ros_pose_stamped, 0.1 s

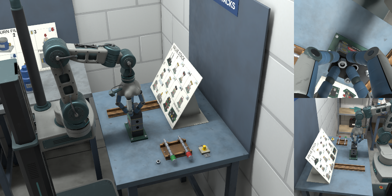R 328 -169 157, 0 0 -100, 36 93 0, 27, tips 0 -23 157, 23 0 157, 0 23 157, -22 0 157. Base. Camera 3 -1466 1080, 25 80 -54, 94 -33 -5
pose: {position: {x: 0.3283, y: -0.1691, z: 0.1571}, orientation: {x: 0.185, y: 0.983, z: -0.001, w: 0.001}}
gripper: {position: 0.0267}
thumb: {thumb_x: 0.0000, thumb_y: -0.0231, thumb_z: 0.1573}
index: {index_x: 0.0226, index_y: 0.0000, index_z: 0.1570}
middle: {middle_x: 0.0000, middle_y: 0.0227, middle_z: 0.1573}
ring: {ring_x: -0.0223, ring_y: 0.0000, ring_z: 0.1571}
base: {forward: 0.0000, left: 0.0000, turn_left: 0.000}

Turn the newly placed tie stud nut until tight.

pose: {position: {x: 0.3282, y: -0.1694, z: 0.1570}, orientation: {x: -0.054, y: 0.999, z: 0.000, w: 0.001}}
gripper: {position: 0.0270}
thumb: {thumb_x: 0.0000, thumb_y: -0.0228, thumb_z: 0.1573}
index: {index_x: 0.0224, index_y: 0.0000, index_z: 0.1571}
middle: {middle_x: 0.0000, middle_y: 0.0222, middle_z: 0.1570}
ring: {ring_x: -0.0223, ring_y: 0.0000, ring_z: 0.1573}
